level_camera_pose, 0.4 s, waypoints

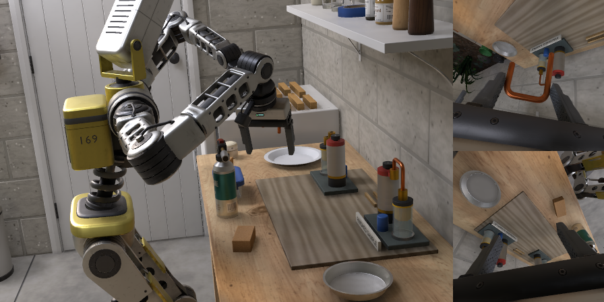R 65 428 1383, 11 94 31, -95 0 32, 88. L 84 432 1749, 47 70 -54, 76 0 66, 73. Base. Camera 772, -2 29 96, 100 8 0
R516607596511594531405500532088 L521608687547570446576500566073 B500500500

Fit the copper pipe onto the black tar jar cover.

L521608687547570446575500566065 B500500381
